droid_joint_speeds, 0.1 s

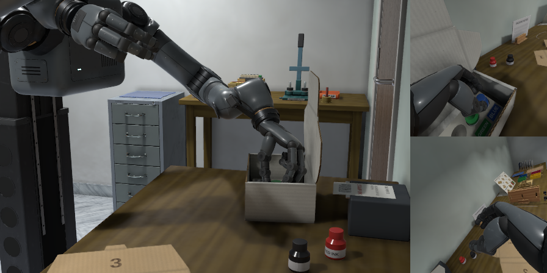R joints -29 66 49 143 -133 65 -64, 473 -335 1162, 80 38 -46, 43 -90 1, 40, tips 16 18 124, 26 75 124, 6 75 124, -13 40 67. L joints 42 29 -56 93 30 -49 62, 617 -63 872, -3 -41 -91, -97 23 -7, 28, tips 17 -25 124, 26 -69 125, 6 -68 124, -14 -43 57. Torso joints 656. Base. Camera 869 -1020 1192, -39 89 -22, 92 40 -1

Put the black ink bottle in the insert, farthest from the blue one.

[-0.01, -0.01, 0.01, 0.00, 0.00, 0.00, -0.01, 0.58, 0.000, 0.000, 0.000, 0.000, 0.000, 0.000, 0.000, 0.000, 0.000, 0.000, 0.000, 0.000, 0.07, 0.15, 0.16, 0.53, 0.00, -0.44, 0.12, 0.69, 0.000, 0.000, 0.000, 0.000, 0.000, 0.000, 0.000, -0.016, 0.000, 0.000, 0.013, 0.015, 0.000, 0.000, 0.000, 0.00]
